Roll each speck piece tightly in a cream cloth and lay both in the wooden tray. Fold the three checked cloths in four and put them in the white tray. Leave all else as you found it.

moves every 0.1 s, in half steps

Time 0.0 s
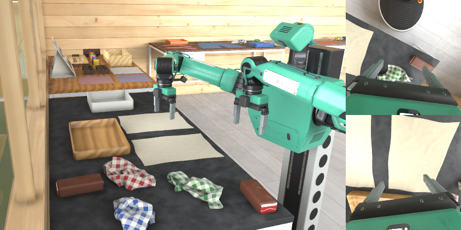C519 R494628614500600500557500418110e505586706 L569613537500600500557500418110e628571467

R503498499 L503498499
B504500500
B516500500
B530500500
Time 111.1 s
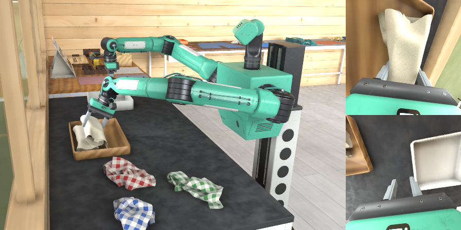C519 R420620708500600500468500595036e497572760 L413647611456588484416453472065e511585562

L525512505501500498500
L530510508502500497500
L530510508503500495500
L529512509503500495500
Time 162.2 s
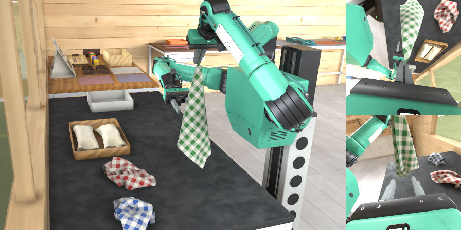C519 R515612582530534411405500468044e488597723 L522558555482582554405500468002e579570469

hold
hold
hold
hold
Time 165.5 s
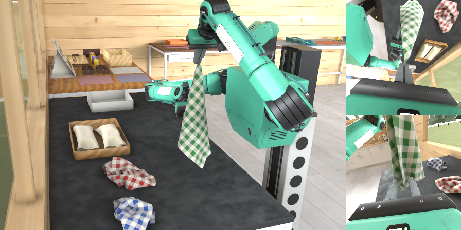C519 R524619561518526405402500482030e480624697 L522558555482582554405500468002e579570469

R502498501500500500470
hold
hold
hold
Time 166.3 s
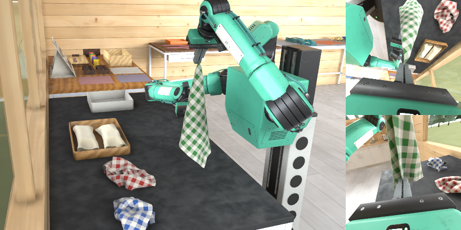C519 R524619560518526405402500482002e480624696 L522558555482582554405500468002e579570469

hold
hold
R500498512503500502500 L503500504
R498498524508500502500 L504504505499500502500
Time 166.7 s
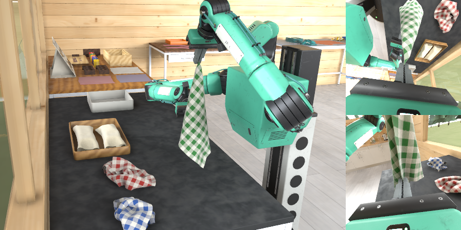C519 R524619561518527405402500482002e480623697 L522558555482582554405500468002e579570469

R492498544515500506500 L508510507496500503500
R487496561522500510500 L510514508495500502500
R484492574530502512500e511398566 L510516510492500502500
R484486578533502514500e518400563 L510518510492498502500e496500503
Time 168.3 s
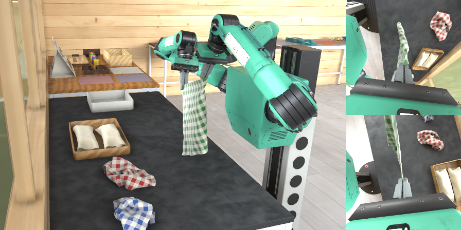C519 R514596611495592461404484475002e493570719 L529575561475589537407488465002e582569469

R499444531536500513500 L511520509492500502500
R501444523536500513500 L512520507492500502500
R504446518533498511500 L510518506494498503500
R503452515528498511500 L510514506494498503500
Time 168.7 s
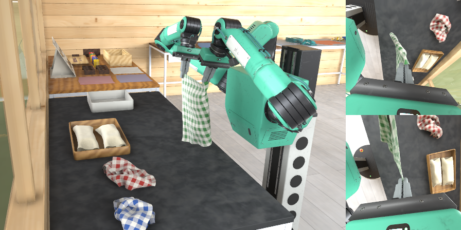C519 R514585616488598484406483470002e494557710 L531579563473591533407485466002e581568469

R503464511520500509500 L509510505
R502478508513500505500 L505506503496500500500
R502490505 L503502499
L503500499
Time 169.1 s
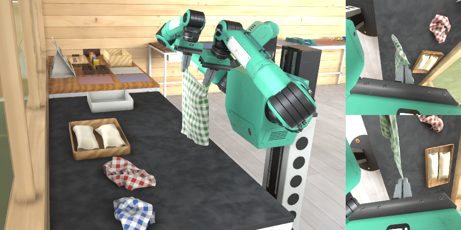C519 R514579617484599494407483468002e496552705 L532581564472591531408483466002e581568470

hold
R501500503
hold
hold
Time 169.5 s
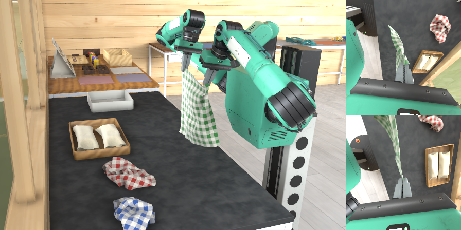C519 R514579617484599494407483468002e496552705 L532581564472591531408483466002e581568470

hold
hold
hold
hold
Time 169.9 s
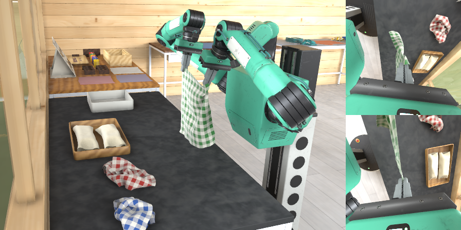C519 R514579617484599494407483468002e496552705 L532581564472591531408483466002e581568469

hold
hold
hold
hold
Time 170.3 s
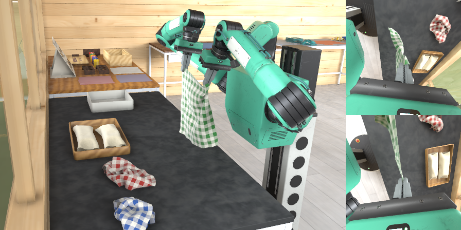C519 R514579617484599494407483468002e496552705 L532581564472591531408483466002e581568469

hold
hold
hold
hold
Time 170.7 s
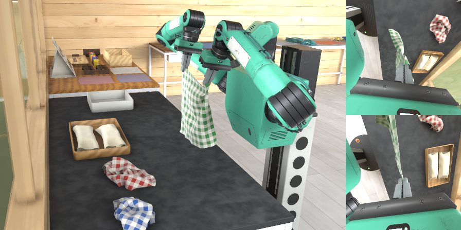C519 R514579617484599494407483468002e496552705 L532581564472591531408483466002e581568469

hold
hold
hold
hold
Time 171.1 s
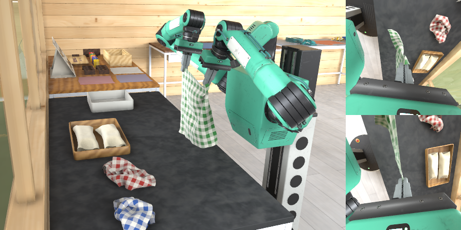C519 R514579617484599494407483468002e496552705 L532581564472591531408483466002e581568469

hold
hold
hold
hold
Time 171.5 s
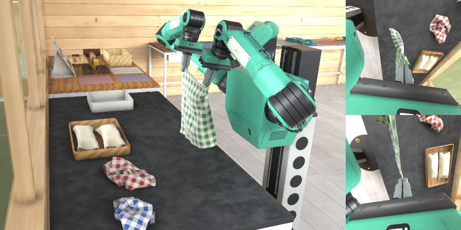C519 R514579617484599494407483468002e496552705 L532581564472591531408483466002e581568469

hold
hold
hold
hold
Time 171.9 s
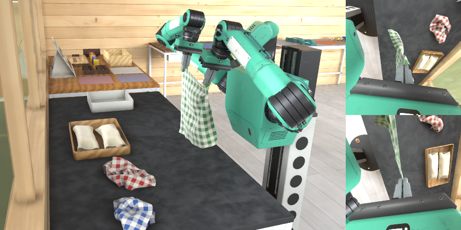C519 R514579617484599494407483468002e496552705 L532581564472591531408483466002e581568469

hold
hold
hold
hold
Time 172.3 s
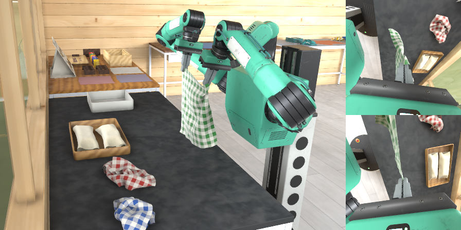C519 R514579617484599494407483468002e496552705 L532581564472591531408483466002e581568469

hold
hold
hold
hold
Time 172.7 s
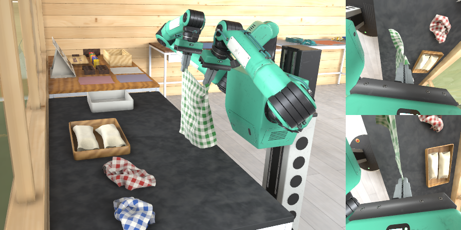C519 R514579617484599494407483468002e496552705 L532581564472591531408483466002e581568469

hold
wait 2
L504498497497502501500
R501502503 L504500497495508502500
R503504504 L504502497491518504500e497500501
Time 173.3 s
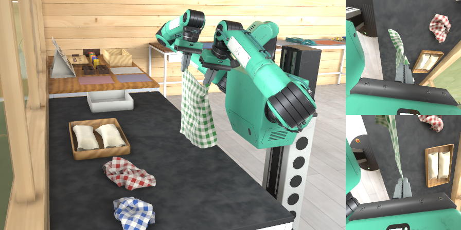C519 R514579617484599494407483468002e496552705 L532581564472591530407482468002e581568470

R503504504 L505502498490526506500
R503504504499500502500 L507502499488530509500
R503506504 L507502499486534508500
R504508505501500503500e504498505 L507504499486536508500
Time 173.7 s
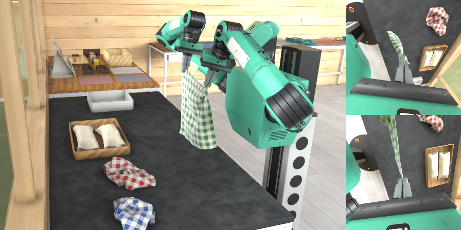C519 R514580617483598494407482468002e496552706 L533582564473592529404475490002e579569470

R504508505 L507504499486536508500
R505506503498500503500 L507504499486536508500
R504506500 L506502501486536508500e489502503
R503506502 L506504501486536508500
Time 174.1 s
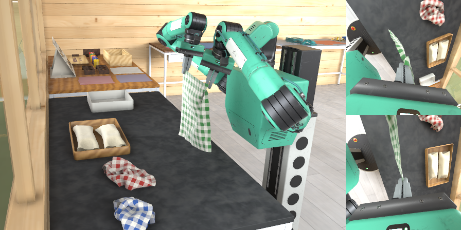C519 R515582618482598494407481468002e496552706 L534583564475593527406470517002e577570470

R503506502 L506504501488538509500
R506506501499500502500 L506504501489538508500
R506506501 L504504500489536508500
R505504503 L506504501488536509500
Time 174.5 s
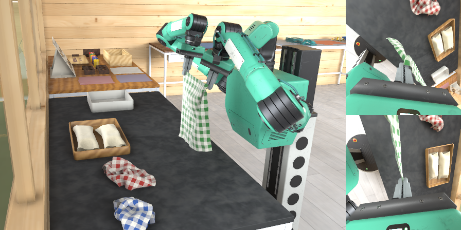C519 R515583618481598493407480468002e496552707 L535584564477594526416467544002e574572471

R503504502499500502500 L506504501488536509500
R503504502 L506504501489538508500e490508501
R503506502499500502500 L506504501489538508500
R503506502499500502500 L507506499489536508500
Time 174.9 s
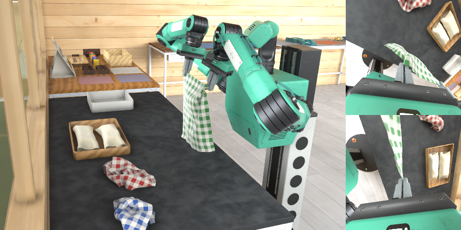C519 R516585618480598493407479469002e496552707 L536585564478595524433467567002e572574471

R503506502 L505504498489536508500
R505506503499500502500 L505504498490536506500
R505506503 L507504499490538506500
R503504502499500502500 L507504499489538508500
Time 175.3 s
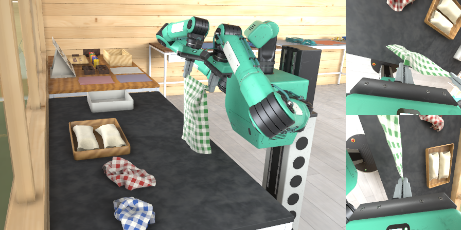C519 R516586618480598493407478469002e496553707 L536586563480595523455470584002e569576472

R504504500 L505504498489538508500e492510502
R506506501501500503500 L505506498490536506500
R505506503 L507504499490536506500
R503506502499500502500 L507504499490538506500
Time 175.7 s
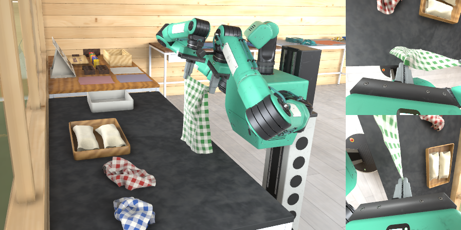C519 R517588619478597493408477469002e496553707 L537588563481596521480475595002e567578472

R503506502499500502500 L505504498492538507500e501504498
R503506502 L505504498492534507500e513494493
R504504500499500502500 L506504497493530505500e512494495
L505502498494524503500
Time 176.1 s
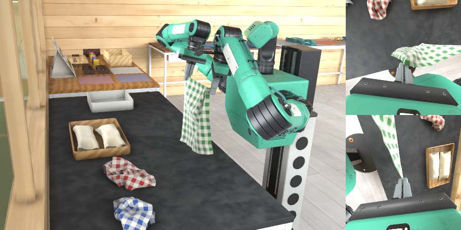C519 R517589619478597492408476469002e496553707 L538589562482596520506481598002e568578472

R502500501 L503500499496514503500
L502500501499506502500
R503500502
hold
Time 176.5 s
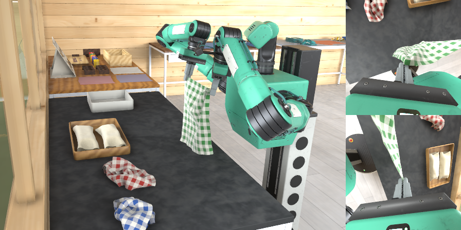C519 R517589619478597492408476469002e496553707 L538589562483596520512482598002e568579472

hold
hold
hold
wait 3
R496504500 L497502496497504498500
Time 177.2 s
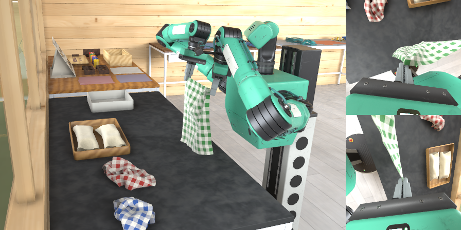C519 R517589619478597492408476469002e496553708 L538589562483596520512482598002e568579472

R488510498501500498500 L491510491494508499500
R473522492503500495500 L478522481490510497500e511500492
R462532486503500490500 L468534471490512494500e515504490
R454540484503500490500 L459540470494510494500e508520490
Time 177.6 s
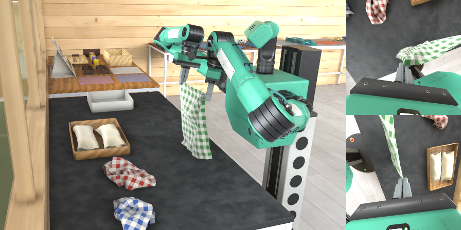C519 R511595616483598494407482469002e493557707 L533595557487598515519488597002e569579471

R450544483503500490500 L453542474498506495500
R447544484503498490500 L449544476501502494500
R448544482504498489500 L448542478501500494500
R448544482503500490500 L447544480501500494500
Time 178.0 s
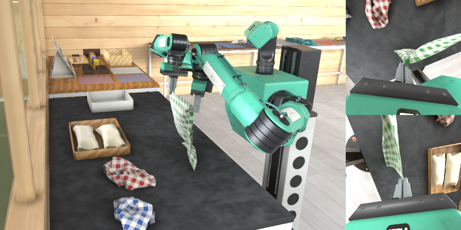C519 R499604613491600497406490468002e488565705 L522604552493598516520486597002e568587470

R448544482503500490500e483530486 L447542480501502494500
R448544482503500490500 L446544481501502494500
R448544482503500490500 L448542482503500495500
R448544482502500492500 L447544484503500495500e485526506
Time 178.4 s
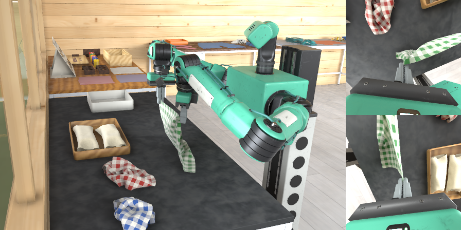C519 R488614609498600499405498468002e485572701 L511614548498598518520483597002e565594471

R447544484502500492500 L445544483503500495500e484522507
R447544484502500492500 L445542483500502496500
R445546483503500490500 L446542481500502496500
R446544481502500492500 L448542482502500497500
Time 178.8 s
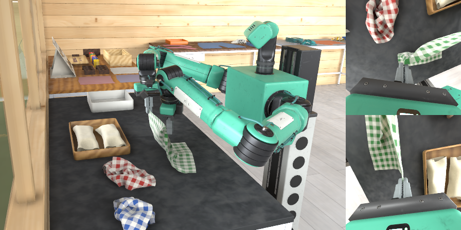C519 R476624605505600501405505468002e481579697 L499623544502598519520481596002e561598472

R446542481504500493500 L446542481502500497500
R451538484503500495500 L450538483
R456534485502500497500 L455534486500500500500
R469526490499500497500 L466526490500500500500
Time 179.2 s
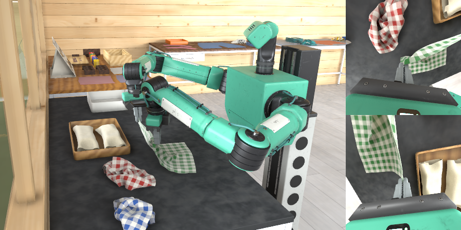C519 R466632601509600503406509468002e479584691 L489632540504598519519480596002e557603475

R481516494499500497500 L481516494
R492506498 L492504498
hold
hold
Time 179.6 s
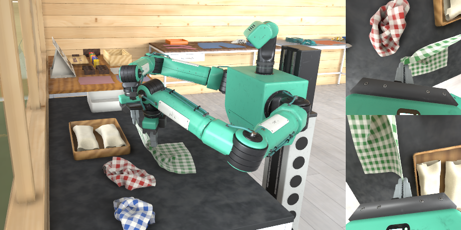C519 R464633601510599503406510468002e478586690 L487633540504598519519480596002e556604476

hold
hold
R508496502502500501500 L504494500499502502500
R517492503502500505500 L508490498498504503500
R532488504500502512500e505482507 L516484495498508508500e511488492
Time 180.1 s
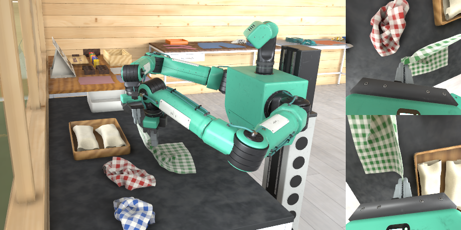C519 R466632601507600503405508468002e479585690 L487632539503598519521481596002e557604475

R544484506499502513500e507478513 L524482495496514511500
R554488510500502516500e507478513 L529486498493518512500
R560494511501504519500 L530494500492520514500
R561502513501504519500 L533504502489522515500
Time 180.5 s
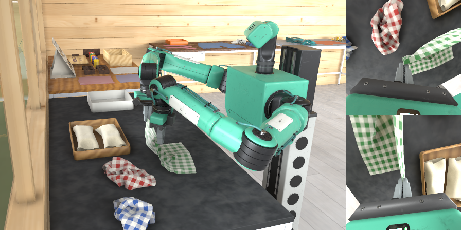C519 R477631603494600504404496471002e480580693 L493630539495599514535489593002e561601472

R562504516501504519500 L537512504489524515500
R562508516501504519500 L540518511487526516500
R559512517499504518500 L542522512484526516500
R557520516500504516500 L542526514482526515500
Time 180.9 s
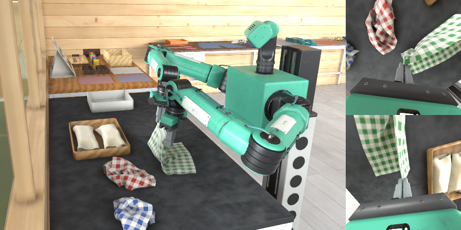C519 R489633606481598504405483473002e481577695 L501634541486599505552503585002e566603469

R557528518500504516500 L544532515482526515500
R553534516500504516500 L546538516482526515500
R550536517498504515500e498496483 L544542515482526513500
R546540516498504515500 L541544516483526511500
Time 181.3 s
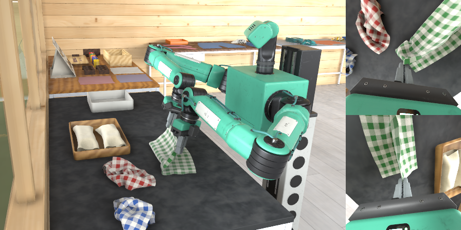C519 R500641609470595505407472476002e481576692 L510642544476597496566519573002e569605467

R541542516498502515500 L539544517483526509500
R537544516499502511500 L535544515484524507500
R532542513500502509500 L532540513485522506500
R523532508499502506500 L523530513489516503500
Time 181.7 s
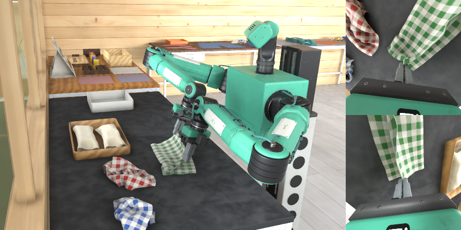C519 R507650612462593505409464478002e479578686 L517651547470595491576530558002e570609467

R513518505500502504500 L514518508493510501500
R507508504 L507508504
R503502502499500502500
hold
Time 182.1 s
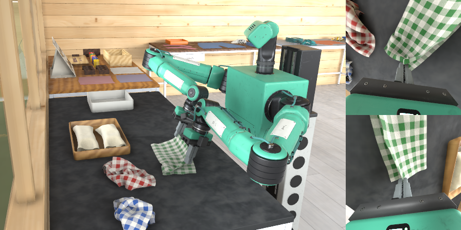C519 R508652612461592505410463478002e479580684 L518653547470595490577531555002e569610468

hold
R503502502 L502502501
R505506503 L502506501
R511514504500498500500 L502514501500502500500
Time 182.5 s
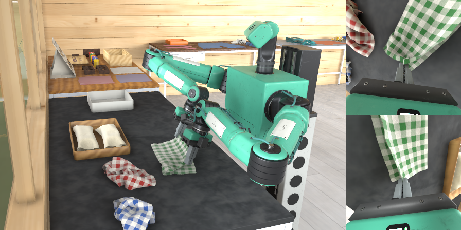C519 R508653612461592505410463478002e479580684 L518654547470595490577531555002e569610468

R515520506 L502518501
R517522507502496501500 L502522501500502500500
R518522508 L503522502498502499500
R515516506 L502516501
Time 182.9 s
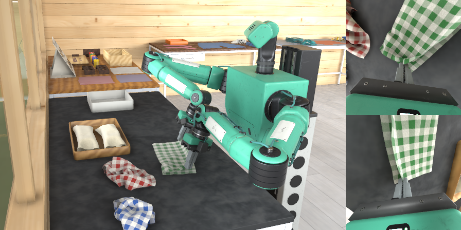C519 R512658613461592505410463476002e478583681 L518659547470595490578530554002e570613468

R509510505500498500500 L502508501
L502502501
hold
R502500501
hold
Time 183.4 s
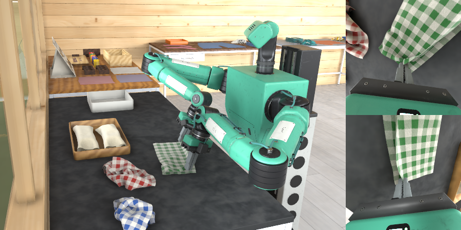C519 R512659614461592504410463475002e478584681 L518660547470595490578530554002e570613468

R502500501500500500510 L502498501501500498510
R502498501500500500505 L502498501501500498506
R503498502500500500509 L502498501500500500509
L503498502
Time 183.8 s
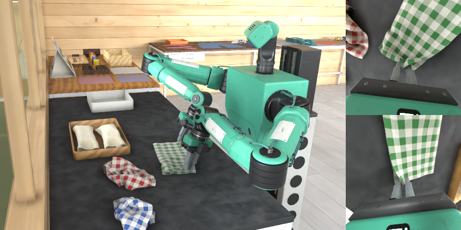C519 R512659614461592504410463475014e478584681 L518660547471595490579530554021e570613467

R505496503500500500512 L506498501500500500516
R508494502 L507498499
R511492504501500498505 L510496499500500500505
R512488507501500494500 L514488496501500498500
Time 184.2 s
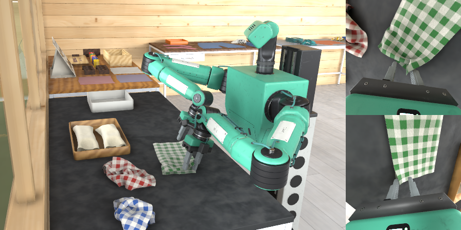C519 R514658614462592505410465475027e478584680 L520660547471595490579529554037e571613467

R512480511503498490500e504486521 L517480491502496497500
R513468514503496486500e507478536 L520468484505492491500
R514460517504494481500 L523460479507490488500e530472483
R510466515503496483500 L521462479506490490500
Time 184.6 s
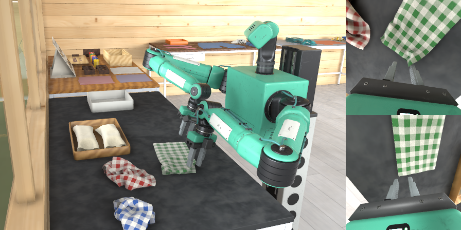C519 R516651617473596506407475472027e479580687 L524653543478597493577522560037e576610465

R508476511501498489503 L514474487504492493503
R504490505501498494500 L507488495
hold
R502498501
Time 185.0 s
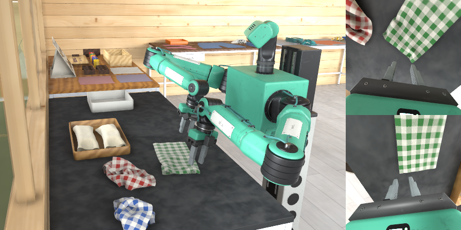C519 R517649618476597506407479470030e480579690 L525651541480598493576520562040e578607463

hold
L503498502
hold
hold
hold
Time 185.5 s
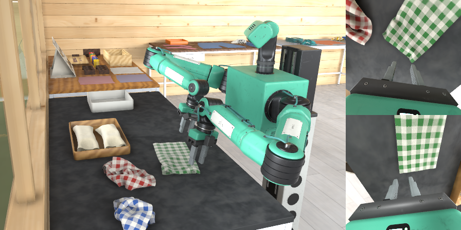C519 R517649618476597506407479470030e480579690 L525651541480598493576520562040e578607463

R502498501500496500500 L497498501501496498500
R502498501500492500500 L494496499502492497500
R502496501501484498500 L488494498505484496500
R501494498504474497503 L481492496506478494500
